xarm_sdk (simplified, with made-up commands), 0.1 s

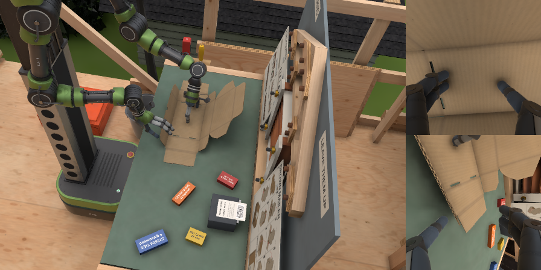R 447 -165 103, 75 -11 -65, 63 -17 76, 92, tips 0 -55 145, 12 54 147, -12 54 147. L 542 35 37, 0 0 -100, -16 -99 0, 87, tips 0 53 146, 12 -51 146, -12 -51 146. Base. Camera 703 -1162 1472, -5 60 -80, 98 16 6
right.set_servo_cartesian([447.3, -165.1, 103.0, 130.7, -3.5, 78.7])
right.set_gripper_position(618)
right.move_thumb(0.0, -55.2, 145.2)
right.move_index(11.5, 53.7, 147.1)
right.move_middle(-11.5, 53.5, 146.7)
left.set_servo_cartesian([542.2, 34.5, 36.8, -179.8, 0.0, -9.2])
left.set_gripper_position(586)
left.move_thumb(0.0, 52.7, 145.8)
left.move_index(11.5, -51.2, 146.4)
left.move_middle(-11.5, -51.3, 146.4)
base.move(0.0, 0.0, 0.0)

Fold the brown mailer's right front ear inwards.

right.set_servo_cartesian([450.8, -166.4, 101.9, 131.4, -4.3, 78.7])
right.set_gripper_position(620)
right.move_thumb(0.0, -54.5, 146.0)
right.move_index(11.5, 53.6, 146.8)
right.move_middle(-11.5, 53.7, 146.5)
left.set_servo_cartesian([539.4, 36.0, 27.3, -179.7, 0.3, -9.9])
left.set_gripper_position(485)
left.move_thumb(0.0, 49.6, 146.5)
left.move_index(11.5, -50.9, 147.1)
left.move_middle(-11.5, -47.5, 146.5)
base.move(-0.1, -0.2, 0.0)
